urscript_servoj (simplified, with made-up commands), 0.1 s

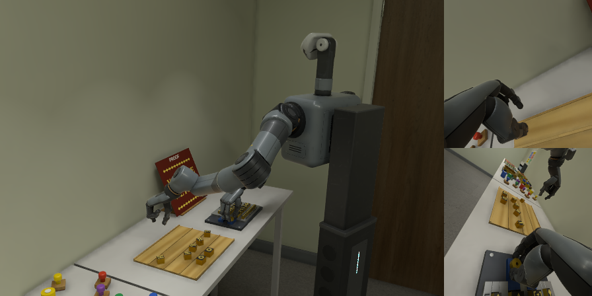R joints 77 16 -123 88 7 -8 76, 364 160 840, -1 2 -100, 4 100 2, 16, tips 16 29 123, 25 62 124, 6 62 124, -13 41 65. L joints -44 63 5 118 14 -45 73, 366 530 934, 3 1 -100, -79 -61 -3, 16, tips 16 -24 123, 25 -68 125, 6 -44 75, -13 -40 66. Torso joints 788. Base. Camera -854 1256 1613, 73 -62 -27, -64 -77 2
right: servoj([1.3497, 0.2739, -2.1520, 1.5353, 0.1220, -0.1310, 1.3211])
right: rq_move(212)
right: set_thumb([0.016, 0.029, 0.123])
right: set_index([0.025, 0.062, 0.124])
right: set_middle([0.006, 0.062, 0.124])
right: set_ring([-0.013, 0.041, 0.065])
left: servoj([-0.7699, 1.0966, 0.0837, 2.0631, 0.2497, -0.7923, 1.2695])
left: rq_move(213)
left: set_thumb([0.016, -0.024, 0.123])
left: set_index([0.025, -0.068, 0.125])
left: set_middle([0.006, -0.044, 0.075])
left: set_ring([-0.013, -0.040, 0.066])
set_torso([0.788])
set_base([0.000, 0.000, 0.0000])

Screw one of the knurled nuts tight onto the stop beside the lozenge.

right: servoj([1.1932, 0.3080, -2.0337, 1.6630, 0.1045, -0.6226, 1.5401])
right: rq_move(251)
right: set_thumb([0.018, 0.038, 0.121])
right: set_index([0.025, 0.058, 0.123])
right: set_middle([0.006, 0.060, 0.123])
right: set_ring([-0.013, 0.041, 0.062])
left: servoj([-0.7717, 1.0981, 0.0861, 2.0621, 0.2529, -0.7898, 1.2685])
left: rq_move(212)
left: set_index([0.025, -0.069, 0.125])
left: set_middle([0.006, -0.044, 0.074])
set_torso([0.787])
set_base([0.000, 0.000, -0.0001])
